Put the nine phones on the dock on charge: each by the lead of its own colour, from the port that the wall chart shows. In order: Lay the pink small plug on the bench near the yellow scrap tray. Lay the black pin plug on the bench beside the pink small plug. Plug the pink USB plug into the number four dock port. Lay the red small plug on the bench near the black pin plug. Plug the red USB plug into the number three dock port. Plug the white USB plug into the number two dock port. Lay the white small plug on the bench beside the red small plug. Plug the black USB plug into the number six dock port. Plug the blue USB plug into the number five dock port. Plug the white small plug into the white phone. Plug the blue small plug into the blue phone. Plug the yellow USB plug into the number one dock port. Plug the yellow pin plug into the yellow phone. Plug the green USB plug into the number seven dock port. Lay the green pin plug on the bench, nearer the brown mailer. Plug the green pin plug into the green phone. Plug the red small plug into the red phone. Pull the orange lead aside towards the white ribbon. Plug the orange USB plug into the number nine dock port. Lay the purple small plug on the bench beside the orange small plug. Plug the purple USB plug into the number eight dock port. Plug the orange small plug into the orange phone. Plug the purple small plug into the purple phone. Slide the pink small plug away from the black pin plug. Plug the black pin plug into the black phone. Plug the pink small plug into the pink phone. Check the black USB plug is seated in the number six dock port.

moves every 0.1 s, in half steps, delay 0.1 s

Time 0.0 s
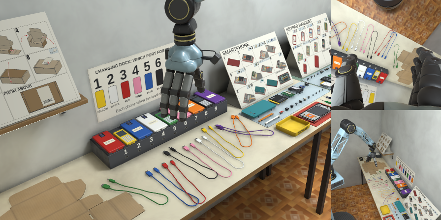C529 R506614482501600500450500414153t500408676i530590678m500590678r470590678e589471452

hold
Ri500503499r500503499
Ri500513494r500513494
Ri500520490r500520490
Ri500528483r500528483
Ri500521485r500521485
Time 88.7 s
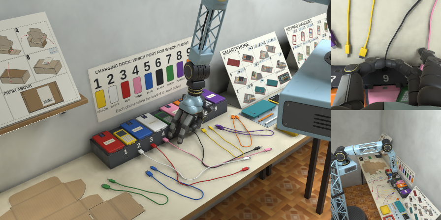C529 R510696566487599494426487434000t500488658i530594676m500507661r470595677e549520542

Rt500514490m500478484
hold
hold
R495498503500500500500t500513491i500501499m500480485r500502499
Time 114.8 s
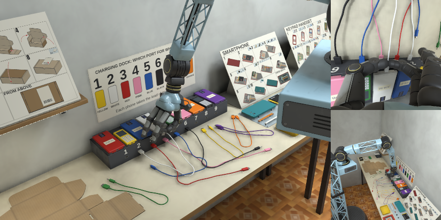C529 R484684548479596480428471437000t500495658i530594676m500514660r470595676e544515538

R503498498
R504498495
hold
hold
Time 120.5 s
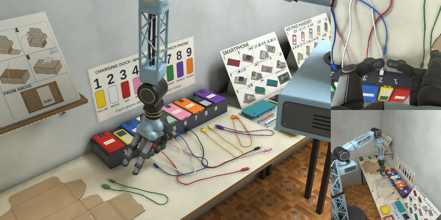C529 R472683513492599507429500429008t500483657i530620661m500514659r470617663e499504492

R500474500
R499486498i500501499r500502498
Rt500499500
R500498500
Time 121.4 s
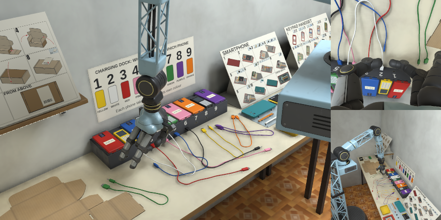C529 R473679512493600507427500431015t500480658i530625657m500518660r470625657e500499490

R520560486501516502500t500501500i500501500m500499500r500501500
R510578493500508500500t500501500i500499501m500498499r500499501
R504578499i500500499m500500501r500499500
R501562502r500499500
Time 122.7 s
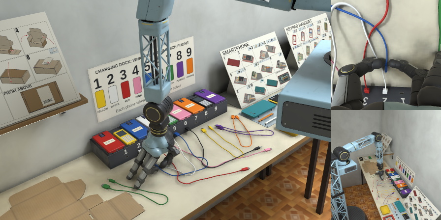C529 R476701511493599508422499437012t500482657i530625656m500517660r470617664e495519492

hold
Rt500500501m500499500r500509492
Rt500504501m500495500
hold
Rt500499500m500495500
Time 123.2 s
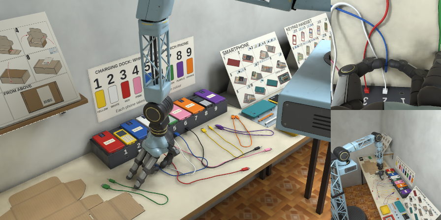C529 R476701511493599508422500437008t500483657i530625656m500514660r470619662e494519492

Rt500498500m500495500
R499504498m500495500
Rm500495500
Rm500495500
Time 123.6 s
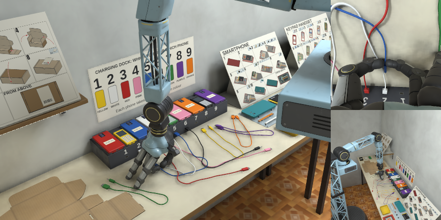C529 R476701511493599508422499437003t500483657i530625656m500509660r470620661e494519492

Rm500495500
R502492499t500501501m500498499r500504496
R502480499t500506499i500495505m500493495r500502498
R500468500t500511496i500493506m500486490r500498501
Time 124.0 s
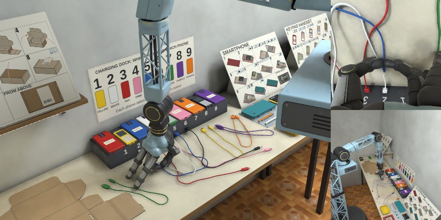C529 R476700511493599508422500437000t500483657i530625657m500504660r470620661e495518492

R500460500t500514493i500493506m500481486r500495504
R498466501i500492506m500480486r500494504
R500480500i500492506m500481487r500496503
Rt500510495i500492506m500484490
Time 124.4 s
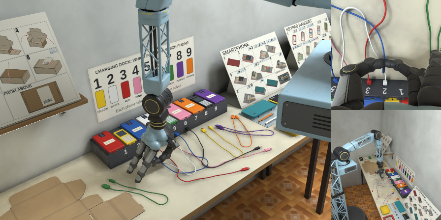C529 R476693510493599508422500437000t500486657i530616664m500504660r470610669e496511491

R500498500t500508496i500492505m500487492
Rt500506497i500495503m500490494r500504497
Rt500504499i500499500m500494497r500506495
Rt500503498i500503498r500508494
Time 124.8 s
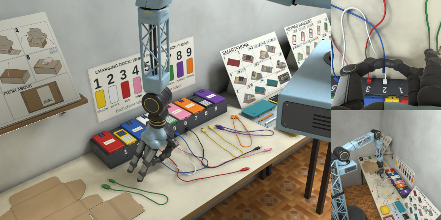C529 R476692510493599508422500437000t500485658i530607670m500504660r470609670e496510490

Ri500505496r500509493
R499500498498500501500t500504498i500505497m500493496
R489502491490498503500
R477504485479494505500t500505497i500501499m500492495
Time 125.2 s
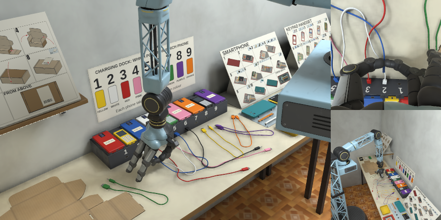C529 R476693510493600507422499437000t500485658i530613666m500504660r470613667e496510491

R470506482473494507500t500506497i500499501m500491495
R467506482471494508500i500498501m500490494r500504497e574534607
R466504480470494509500e575538599
R473512482476496507500t500507496i500497502m500489493r500503498e559544576
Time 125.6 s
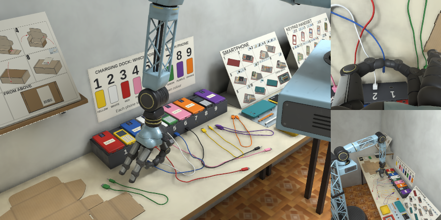C529 R469694505489599488425483435000t500485658i530612667m500504661r470614666e508514509

R484522492485498506500t500508496m500488493r500501499e534546547
R492524496i500497502m500487492r500499500e521534529
R495516496497500502500t500509495i500497502r500499501e514524520
R499508498497502502500i500497502m500486491r500496503e508514511
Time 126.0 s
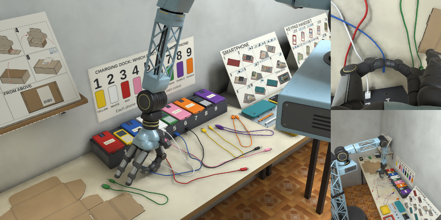C529 R465698503486597479427475436000t500486658i530609669m500504661r470615665e516522520

Rt500510494i500497502m500485490r500494504e503506505
Ri500497502m500484490r500498501
Rt500511494i500497502m500483489r500502498
Rt500511493i500497501m500483488r500505496
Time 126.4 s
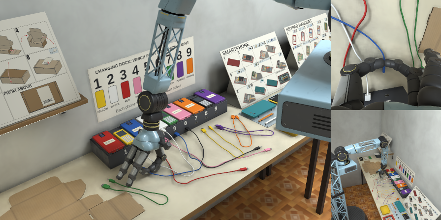C529 R465698503485596477427474437000t500486658i530605671m500504661r470607671e517524521

R500502500t500511494i500496502m500484489r500504498
R500504500t500508495i500495502m500488492r500502498
R501506502t500506496i500493503m500491494r500501499
R503508500t500505497i500494503m500492495r500497502
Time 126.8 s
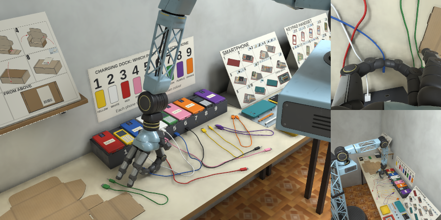C529 R465699503485596478427474437000t500486659i530600673m500504661r470608670e517524521

R504508502t500504498i500497502m500494497r500494503
R506506505i500503499m500495497r500498501
R507506507502498499500t500503498i500507496r500502498
R510508507502498496500i500510495m500496498r500503498
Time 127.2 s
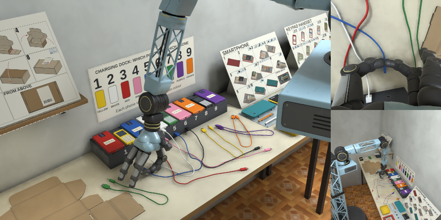C529 R466700504485596478427474437000t500486659i530598675m500505661r470604672e517525522

R510508507505500494500t500502499i500511494r500505497
R511508509507500493500i500510494r500506496
R510508507509500489500i500508495r500507495
R511508509512500486500i500507495r500506495
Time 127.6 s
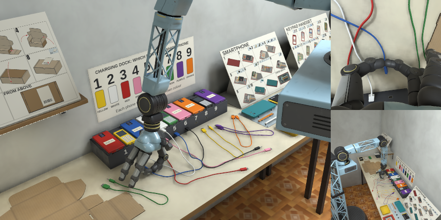C529 R468701505490598482426480435000t500486658i530610668m500506661r470610668e513524517

R509508506512498486500i500505496m500496499r500505496
R506508505512498486500i500504497r500504497
R506506505509500489500r500504498
R502506503504500495500i500502498r500503498
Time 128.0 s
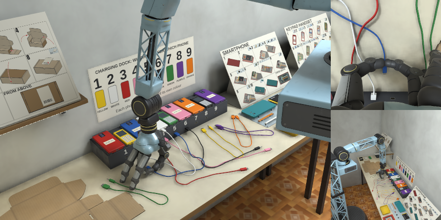C529 R470701507500600490426493434000t500486658i530617663m500506661r470617663e502522504

Ri500501499
Rr500502498
Ri500502499
hold
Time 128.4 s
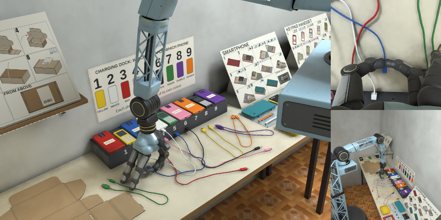C529 R470701507501600491426495433000t500486658i530620661m500506661r470617664e500522501

Rm500495498
Rt500504498i500501499m500492496
Ri500500499r500503498
Rr500502498
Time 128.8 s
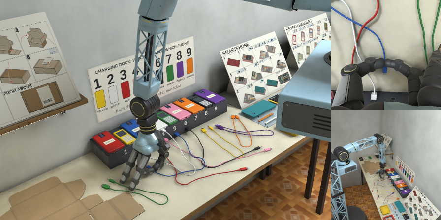C529 R470701507501600491426495433000t500486658i530619662m500505661r470618663e500522501

Ri500501499
hold
Rr500497502
Rt500513497m500494501
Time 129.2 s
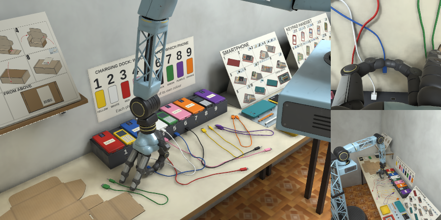C529 R470701507501600491426495433000t500486658i530616664m500505661r470619662e500522501

Rt500516492m500490494
Rm500490493
Rt500513491m500488492
Rm500487492
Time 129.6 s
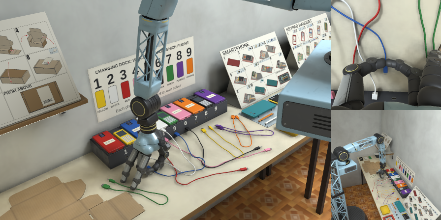C529 R470701508501600491425495434000t500490659i530617664m500508661r470617663e500521502

hold
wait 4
R501496494514500512500t500503498i500508493m500494497r500507494
R503484493526500523500t500504497i500506495m500493496r500504497
R501466494521500519500t500504497i500504497r500501499
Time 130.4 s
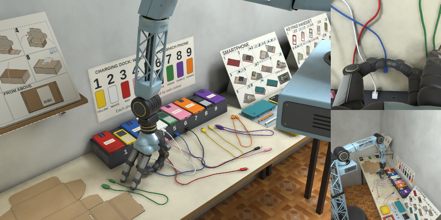C529 R470701507497600495426495433000t500490659i530618663m500508661r470618662e499520500

R499458498i500501499r500497503
R501468504i500499501r500496503
R503482500
R499490498i500499501r500498502
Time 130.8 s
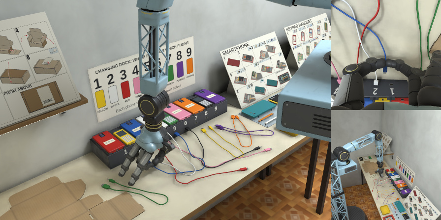C529 R470694507489599504426495433000t500489659i530621660m500508661r470618662e498512494

hold
Rr500499501
Rr500501499
hold
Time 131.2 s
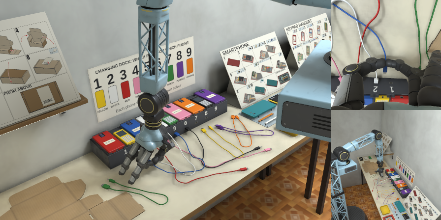C529 R470693507489599504426495433000t500489659i530620661m500508661r470616664e498511494

Rr500500499
R500494500r500498501
R500466500
R501432504499500498500
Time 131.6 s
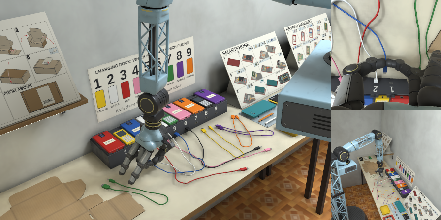C529 R470692507489599504426495433000t500489659i530620661m500508661r470616663e498510494

R506410525494500495500
R512414551487500489500
R516466584484502484500
R516524599484502484500
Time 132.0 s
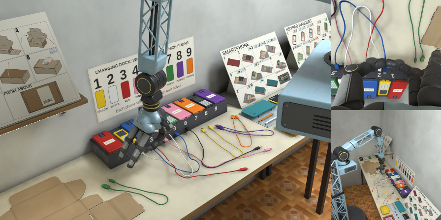C529 R471675512493600501426495433000t500489659i530620661m500508661r470616664e506496497

R503548584489500488500
R489538554495500496500
R490520527
R494510512
